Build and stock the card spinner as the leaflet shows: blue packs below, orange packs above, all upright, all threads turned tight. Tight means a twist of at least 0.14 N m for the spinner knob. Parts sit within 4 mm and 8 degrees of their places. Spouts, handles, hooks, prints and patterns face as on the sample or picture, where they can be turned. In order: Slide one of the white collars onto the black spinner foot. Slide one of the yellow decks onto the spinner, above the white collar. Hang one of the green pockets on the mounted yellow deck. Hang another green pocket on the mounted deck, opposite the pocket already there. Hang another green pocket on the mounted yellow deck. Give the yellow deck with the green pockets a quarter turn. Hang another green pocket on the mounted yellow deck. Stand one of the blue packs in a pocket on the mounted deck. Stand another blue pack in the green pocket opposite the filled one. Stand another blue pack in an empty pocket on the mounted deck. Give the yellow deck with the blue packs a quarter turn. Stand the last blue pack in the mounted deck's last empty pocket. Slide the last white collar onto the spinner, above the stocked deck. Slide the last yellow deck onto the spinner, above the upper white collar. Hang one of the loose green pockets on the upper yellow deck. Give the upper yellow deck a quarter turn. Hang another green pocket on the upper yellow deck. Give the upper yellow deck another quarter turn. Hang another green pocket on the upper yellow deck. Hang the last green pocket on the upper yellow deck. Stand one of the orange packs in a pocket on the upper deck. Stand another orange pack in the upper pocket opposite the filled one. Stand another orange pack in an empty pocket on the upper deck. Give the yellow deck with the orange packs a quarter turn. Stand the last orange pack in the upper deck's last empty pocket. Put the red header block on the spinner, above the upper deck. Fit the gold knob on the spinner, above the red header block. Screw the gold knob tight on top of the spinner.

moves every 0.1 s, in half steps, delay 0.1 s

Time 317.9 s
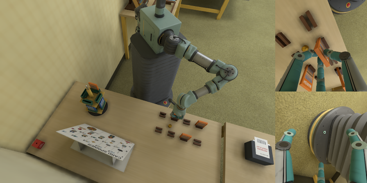C558 R521852569532587463498461408142t500418647i571541647m429541647e504731586 L567750352500600499532501595010t500516646i510492644m491493645e624662380

L500476500i499504499m502505498
L495454501500498500500
L473436502500486500500
L446428505500470500500e481500477
L416418503501454503500
L400410503501444503500
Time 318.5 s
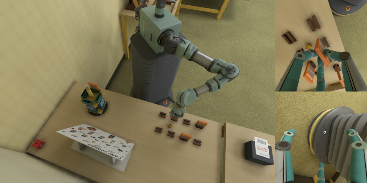C558 R521852569532587462498461408142t500418647i571541647m429541647e504731587 L561739352500600499521501598010t500516646i510493645m491493645e622660377

L392404505502440504500
L388404508502440504500e424502429
L388404508502438504500t500493497i499504499m501505499e415500428
L387406505502436504500
L386410504502432504500
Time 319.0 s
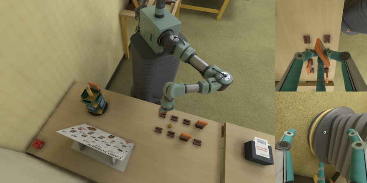C558 R521852569532587463498461408142t500418647i571541647m429541647e504731587 L536717353497600500473499596010t500516646i510493645m491493645e604660361

L384418503502430504500
L381426503504428505500
L380432502504426505500
L378442501505422503500t500494497i497503498m503503497
L379452500505420503500
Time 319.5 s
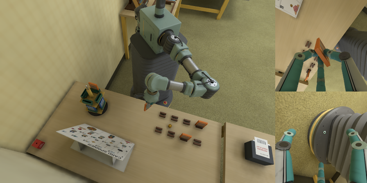C558 R521852569532587463498461408142t500418647i571541647m429541647e504731587 L508700353494600500426496567010t500516646i510493645m491493645e578653348

L379462500507418504500
L380470498506418506500e384474487
L383476497506420506500
L390480497506424506500
L396482498507428504500m501504499
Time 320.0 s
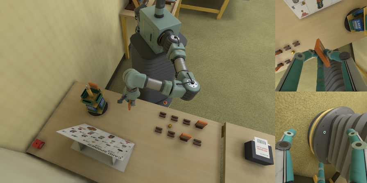C558 R521852569532587463498461408142t500418647i571541647m429541647e504731587 L483693353492600501402492515010t500516646i510493644m492493644e556648345

L402484497507430504500
L404486496507432504500
L410488498505438503500m503504498
L440490499503458502500
hold
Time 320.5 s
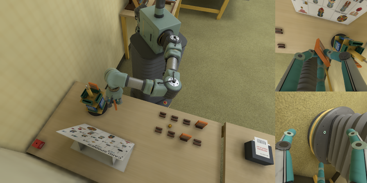C558 R521852569532587463498461408142t500418647i571541647m429541647e504731587 L458690352489599501410491457010t500516646i509493644m492493644e532646348

L497496501
hold
L504498500499500502500
hold
hold
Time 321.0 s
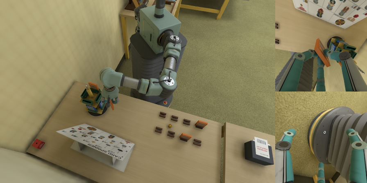C558 R521852569532587463498461408142t500418647i571541647m429541647e504731587 L456690352488599501412490453009t500516646i509493644m492493644e531646348

L501496503
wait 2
L505496503
hold
L503496502
hold
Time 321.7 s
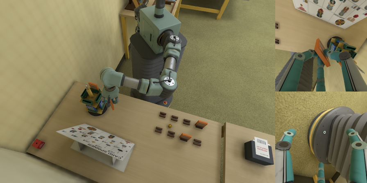C558 R521852569532587463498461408142t500418647i571541647m429541647e504731587 L456690352488599500412490453009t500516646i509493644m492493644e532646348

hold
B503497500
B511489500
B523478500
B533469500
B539463500
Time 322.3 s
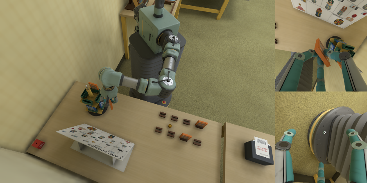C558 R516852570531587463498461408142t500418647i571541647m429541647e498731589 L452690353487599501412489453009t500516646i509493644m492493644e526646350

B540462500
B537465500
B528474500
B515485500
hold
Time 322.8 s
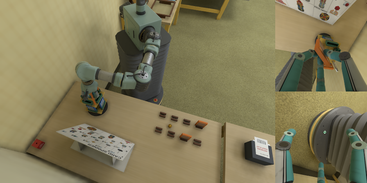C558 R490852579532587462498461408142t500418647i571541647m429541647e474731596 L424690362489599500412490453009t500516646i509493644m492493644e501646357

hold
hold
hold
L488500504501500498500
hold
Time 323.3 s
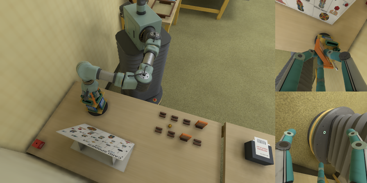C558 R490852579531587463498461408142t500418647i571541647m429541647e473731597 L426690362488599501412489453009t500516646i509493644m492493644e500646358

L501496503
hold
hold
hold
hold
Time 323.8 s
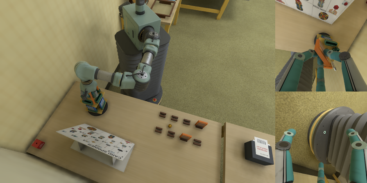C558 R489852579532587463498461408142t500418647i571541647m429541647e473731597 L425690362488599501412490453009t500516646i509493644m492493644e500646358

L475504515503478502500
L451512527506454501500
L436516534510430503500
L438518530511420504500
L446516524513416505500
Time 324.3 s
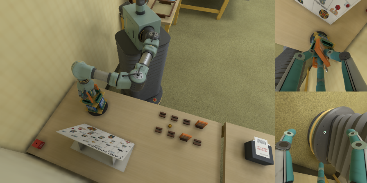C558 R489852579532587463498461408142t500418647i571541647m429541647e473731597 L417692365487599501426491433009t500516646i509493644m492493644e493648359

L456518518512420503500
L473520510508446502500
L490524505503474502500
L500516500
hold
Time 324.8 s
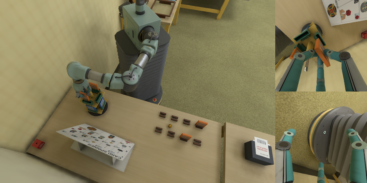C558 R489852579532587463498461408142t500418647i571541647m429541647e473731597 L408698369484599501468496405009t500516646i509493644m492493644e486655362

hold
L503498502500500500500
hold
hold
L502496501
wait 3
L501498498
hold
